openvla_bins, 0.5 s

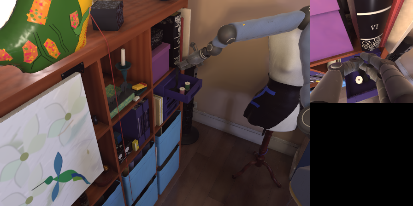R 157 -216 1484, -53 22 82, 76 -30 58, 0, tips 0 -4 175, 15 6 178, -15 3 177. Camera 1889, -3 -79 -61

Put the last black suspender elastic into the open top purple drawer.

128 177 167 115 135 128 0 128 128 128 128 128 128 128 128 128
